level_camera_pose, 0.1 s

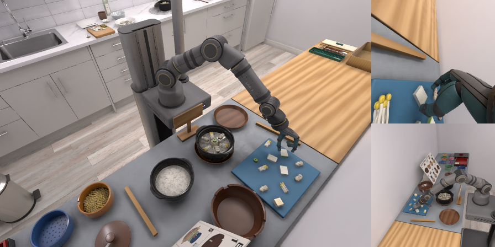R 401 682 476, -7 91 -42, 99 0 -17, 26, tips 13 13 104, 13 66 105, 5 37 62. Base. Camera 727, -3 72 69, 100 5 0
R600671369493591458599500483026t500500500i500500500m500500500 B500500500

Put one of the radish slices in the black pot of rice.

R600675369493591458599500483026m500500501
